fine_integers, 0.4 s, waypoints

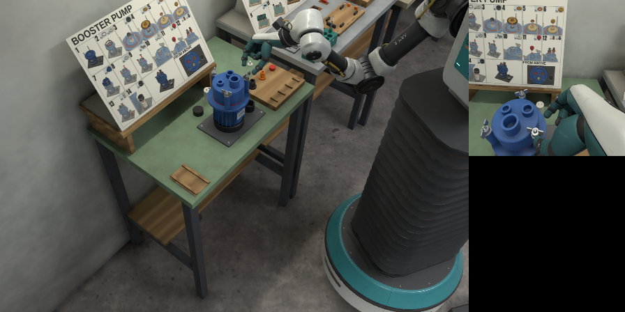R 527 -362 999, 54 17 -83, 30 -95 0, 19, tips 15 23 124, 15 71 126, 6 44 73, -10 41 66, -21 40 59. Base. Camera 933 649 1898, -21 -60 -77, -94 33 0
52670,-36201,99917,-28820,-4372,-8903,1950,1517,2289,12416,1490,7103,12557,642,4375,7263,-1022,4056,6572,-2147,3984,5874,0,0,0

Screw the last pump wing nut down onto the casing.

53637,-35271,100717,-29831,-5401,-5301,1929,1515,2287,12415,1475,7067,12519,638,4394,7347,-1028,4047,6539,-2160,3888,5943,-19,1,0
